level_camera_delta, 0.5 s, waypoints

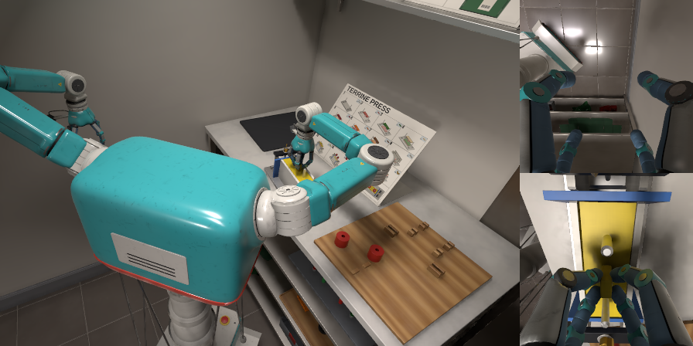R 194 701 950, -1 100 0, 92 1 -39, 15, tips 0 -14 123, 14 0 123, 0 14 123, -15 0 123. L -575 642 951, 0 100 0, -97 0 25, 89, tips 0 51 123, 51 0 123, 0 -51 123, -51 0 123. Base. Camera 831, 4 62 78, 100 -6 0

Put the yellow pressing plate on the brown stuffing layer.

R500504500500500500508t500495500i505500500m500505501r495500500 L500500500500500500501t500500500i501500500m500500500r500500500 B500500500
